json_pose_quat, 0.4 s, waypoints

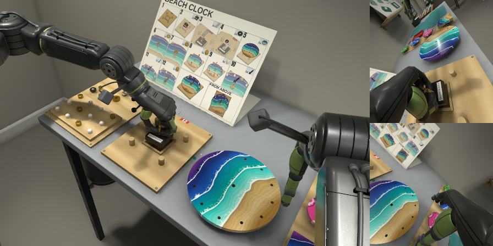R 578 -242 155, -1 0 -100, 91 41 -1, 96, tips 15 -12 123, 21 106 124, 4 106 125, -13 107 122, -28 104 102. L 499 91 35, 4 -5 -100, -58 81 -6, 0, tips 19 -36 106, 19 -53 108, 6 -45 63, -10 -43 56, -22 -42 51. Base. Camera 204 -349 571, 48 56 -68, 79 -61 6
{"right": {"position": [0.578, -0.242, 0.155], "rotation": [0.003, -0.542, -0.840, 0.002], "gripper": 0.096, "thumb": [0.015, -0.012, 0.123], "index": [0.021, 0.106, 0.124], "middle": [0.004, 0.106, 0.125], "ring": [-0.013, 0.107, 0.122], "little": [-0.028, 0.104, 0.102]}, "left": {"position": [0.499, 0.091, 0.035], "rotation": [0.010, -0.305, 0.952, -0.028], "gripper": 0.000, "thumb": [0.019, -0.036, 0.106], "index": [0.019, -0.053, 0.108], "middle": [0.006, -0.045, 0.063], "ring": [-0.010, -0.043, 0.056], "little": [-0.022, -0.042, 0.051]}, "base": [0.000, 0.000, 0.000]}

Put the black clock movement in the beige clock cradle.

{"left": {"position": [0.499, 0.092, 0.028], "rotation": [0.042, -0.265, 0.963, -0.029], "thumb": [0.020, -0.043, 0.103], "index": [0.020, -0.046, 0.104], "middle": [0.006, -0.044, 0.063], "little": [-0.021, -0.042, 0.051]}}
